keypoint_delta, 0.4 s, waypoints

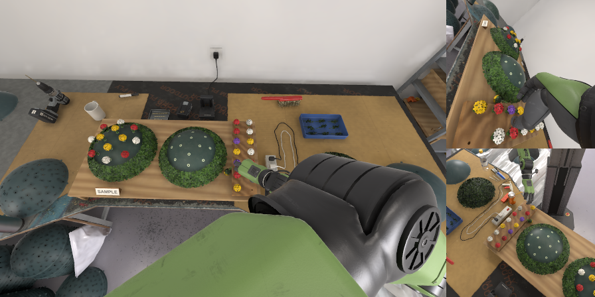R 92 687 285, 3 92 38, -83 -19 52, 41, tips 15 19 124, 23 75 125, 6 75 125, -10 40 66. Head -33 60. Camera 940, 0 87 50, 100 0 0

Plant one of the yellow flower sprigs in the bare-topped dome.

R425552588502504412542527443t500500500i500500500m500500500r500500500 E501500
